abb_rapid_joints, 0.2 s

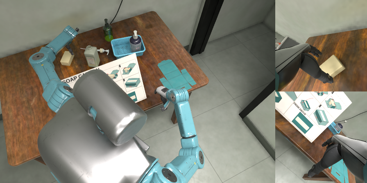R joints 51 11 -46 97 48 -79 -14, 487 31 80, 0 2 -100, 36 93 2, 67, tips 15 -9 124, 15 103 125, 6 43 75. L joints 43 75 -38 62 45 -90 106, 363 739 76, 0 0 -100, 53 -85 0, 88, tips 15 5 124, 21 -98 126, 4 -99 125. Torso joints 243. Base. Camera -10 -235 1083, 39 34 -86, 65 -76 -1
T_ROB_R: MoveAbsJ [50.6,10.6,-46.5,96.9,48.0,-78.7,-13.6], vmax, fine, tool0;
T_ROB_R: g_MoveTo 67.3;
T_ROB_R: Set_thumb [15.4,-9.3,123.9];
T_ROB_R: Set_index [15.3,102.6,124.7];
T_ROB_R: Set_middle [6.1,43.3,74.6];
T_ROB_L: MoveAbsJ [43.1,75.1,-37.8,61.6,45.2,-89.8,105.9], vmax, fine, tool0;
T_ROB_L: g_MoveTo 88.0;
T_ROB_L: Set_thumb [15.2,4.5,124.5];
T_ROB_L: Set_index [21.1,-98.3,125.5];
T_ROB_L: Set_middle [4.1,-98.6,125.2];
Set_torso [242.6];
Set_base [0.0,0.0,0.0];

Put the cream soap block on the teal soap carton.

T_ROB_R: g_MoveTo 67.6;
T_ROB_R: Set_thumb [15.2,-9.3,124.0];
T_ROB_R: Set_index [15.3,102.4,124.7];
T_ROB_R: Set_middle [6.2,43.9,74.8];
T_ROB_L: MoveAbsJ [42.4,74.8,-37.8,61.3,45.2,-89.1,106.3], vmax, fine, tool0;
T_ROB_L: g_MoveTo 88.5;
T_ROB_L: Set_thumb [15.4,4.8,124.4];
T_ROB_L: Set_index [21.1,-98.7,125.1];
T_ROB_L: Set_middle [4.1,-98.8,125.2];
